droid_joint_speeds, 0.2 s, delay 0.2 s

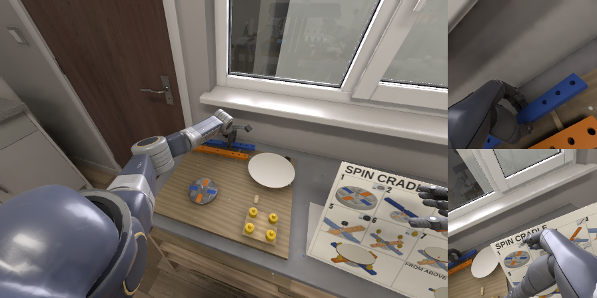R joints 82 71 -58 124 83 -72 79, 440 -203 338, 21 77 -60, 92 -36 -14, 96, tips 15 -12 123, 21 106 124, 4 106 125, -13 107 122, -28 104 102. L joints 32 72 -80 38 54 -47 28, 721 342 53, 0 0 -100, -97 -25 0, 24, tips 16 -27 124, 23 -66 125, 6 -66 125, -9 -41 57, -21 -40 52. Torso joints 637. Base. Head 29 43. Camera 107 40 644, 64 36 -68, 49 -87 0

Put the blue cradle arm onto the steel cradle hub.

[0.00, 0.00, 0.00, 0.01, 0.00, 0.00, 0.00, 0.00, 0.000, 0.000, 0.000, 0.000, 0.000, 0.000, 0.000, 0.000, 0.000, 0.000, 0.000, 0.000, 0.000, 0.000, 0.000, 0.48, -0.05, -0.10, 0.92, -0.28, -0.32, 0.43, 0.90, -0.005, 0.004, 0.000, 0.000, 0.000, 0.000, 0.000, 0.000, 0.000, -0.005, -0.004, -0.003, -0.002, -0.005, -0.005, 0.000, 0.000, 0.000, 0.00, 0.00, 0.00]
